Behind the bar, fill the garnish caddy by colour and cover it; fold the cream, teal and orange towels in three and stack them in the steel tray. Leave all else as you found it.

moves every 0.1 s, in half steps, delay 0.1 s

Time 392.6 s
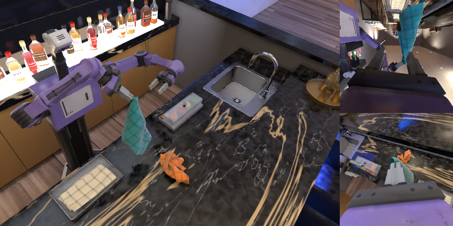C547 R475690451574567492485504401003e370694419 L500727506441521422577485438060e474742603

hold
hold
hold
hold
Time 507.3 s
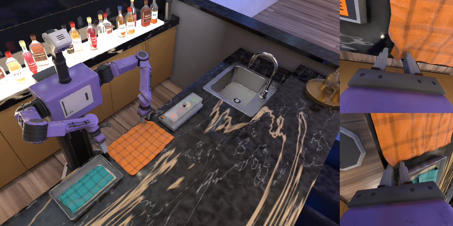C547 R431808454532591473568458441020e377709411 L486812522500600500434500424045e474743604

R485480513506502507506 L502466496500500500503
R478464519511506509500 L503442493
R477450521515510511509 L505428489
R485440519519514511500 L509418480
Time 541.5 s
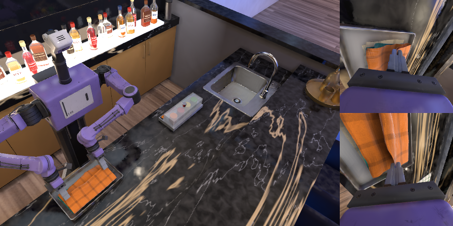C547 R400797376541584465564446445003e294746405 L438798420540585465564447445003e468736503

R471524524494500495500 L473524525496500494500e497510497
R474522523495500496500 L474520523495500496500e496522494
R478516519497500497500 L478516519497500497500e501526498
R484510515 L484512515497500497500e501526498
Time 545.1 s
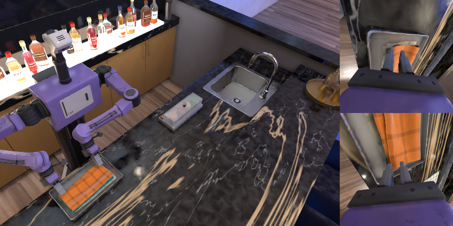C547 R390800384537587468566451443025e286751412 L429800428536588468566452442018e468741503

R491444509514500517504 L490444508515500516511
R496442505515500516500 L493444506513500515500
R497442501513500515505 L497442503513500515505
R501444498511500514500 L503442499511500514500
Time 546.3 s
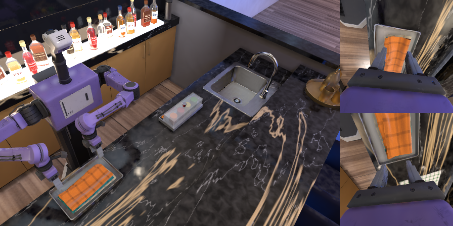C547 R392771382514598488575481436058e304736399 L431771426514598487574482435058e467728504

R520462480 L523460484
R516470483503500503500 L519470487505500504500
R513478486501500503500 L513478491
L507488494501500503500
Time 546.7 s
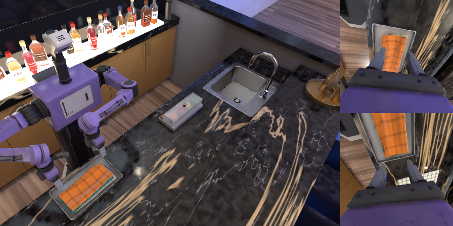C547 R395766379512599490575485436058e309732397 L435766424511599491575486435058e465725503

R503494497502500501503 L503494497499500502503
hold
hold
hold
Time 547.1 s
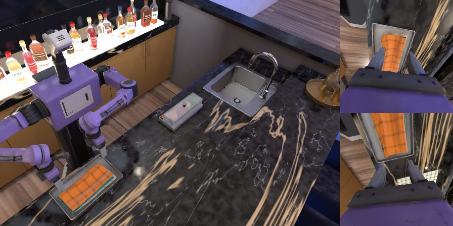C547 R396765378511599491575486435061e310731397 L435765423510599490575486435061e465725503

hold
hold
hold
hold
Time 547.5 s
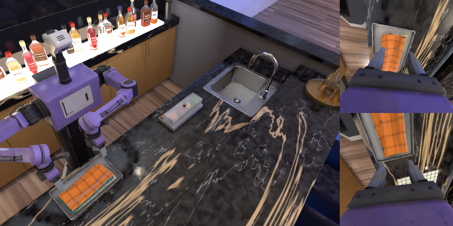C547 R396765378511599491575486435061e310731397 L435765423510599490575486435061e465725503

hold
hold
hold
hold
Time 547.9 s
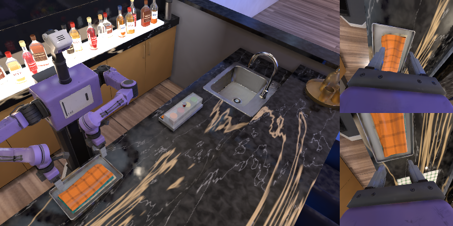C547 R396765378511599491575486435061e310731397 L435765423510599490575486435061e465725503

done
